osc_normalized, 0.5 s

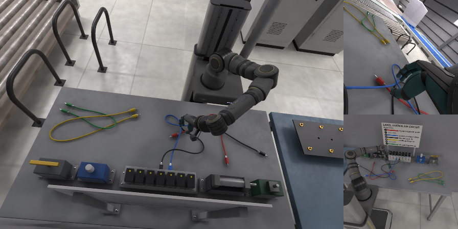R 419 -163 89, 7 -11 -99, -84 -55 0, 28, tips 13 19 104, 20 60 105, 5 60 105. Base. Camera 804 -277 825, -52 6 -85, -7 99 11

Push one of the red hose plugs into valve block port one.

[-0.023, -0.019, -0.099, -0.001, -0.001, -0.046, 0.28, 0.000, 0.000, 0.000, 0.000, 0.000, 0.000, 0.000, 0.000, 0.000, 0.000, 0.000, 0.000]
